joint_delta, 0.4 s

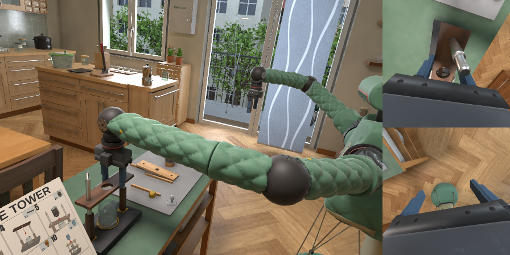R joints 115 49 -94 115 -69 97 -114, 658 -185 261, 0 0 -100, 0 -100 0, 110. L joints 123 66 -123 67 103 -92 96, 798 782 177, 0 -1 -100, -99 -15 0, 55. Torso joints 451. Base. Camera 244 1307 660, 45 -82 -35, -86 -51 10

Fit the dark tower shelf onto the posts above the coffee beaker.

L474510502513496528505488 B500500500
